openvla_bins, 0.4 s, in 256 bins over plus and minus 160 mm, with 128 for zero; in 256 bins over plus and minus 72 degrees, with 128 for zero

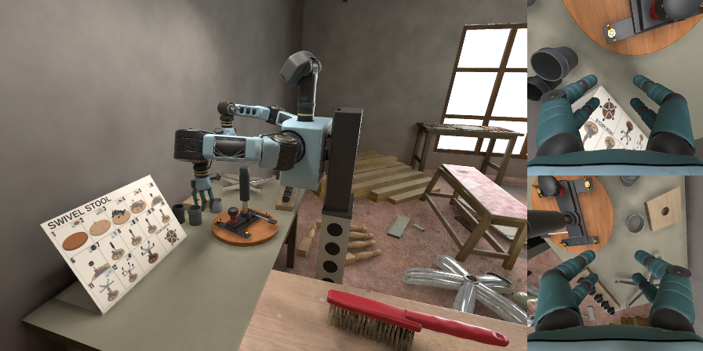R -178 -108 1293, -2 94 34, -76 -23 61, 51, tips 19 -34 131, 19 34 131, -19 34 131, -19 -34 131. L -264 128 1139, -2 94 33, 62 27 -74, 46, tips 19 31 131, 19 -31 131, -19 -31 131, -19 31 131. Base. Camera 670, 2 -94 -34

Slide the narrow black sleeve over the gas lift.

128 128 128 128 128 128 116 128 128 128 128 128 128 128 128 128 128 128 128 128 128 128 128 128 128 105 128 128 128 128 128 128 128 128 128 128 128 128 128 171 105
